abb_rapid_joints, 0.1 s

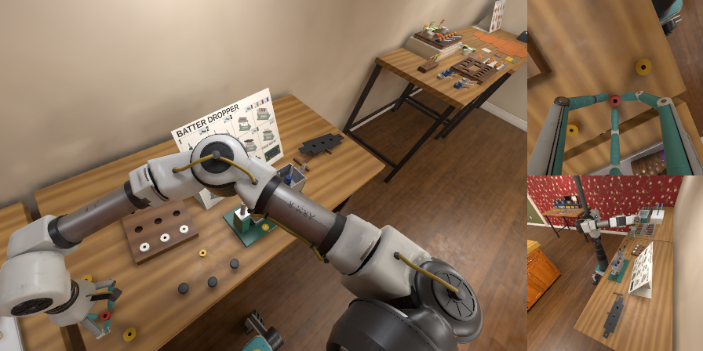R joints 97 -13 -112 69 -76 70 138, 432 251 881, -1 0 -100, -50 87 1, 31, tips 0 -22 200, 19 11 199, -19 11 200. Torso joints 374. Base. Camera 159 73 1627, 41 -48 -78, -63 -77 13
MoveAbsJ [96.9,-12.9,-112.3,68.7,-75.7,70.3,138.2], vmax, fine, tool0;
g_MoveTo 30.6;
Set_thumb [0.0,-21.9,199.5];
Set_index [18.8,10.7,199.4];
Set_middle [-18.7,10.7,199.8];
Set_torso [373.9];
Set_base [0.0,0.0,0.0];

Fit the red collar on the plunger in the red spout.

MoveAbsJ [96.2,-13.1,-112.8,68.5,-76.1,69.7,138.3], vmax, fine, tool0;
Set_index [18.9,10.7,199.3];
Set_middle [-18.1,10.5,199.3];
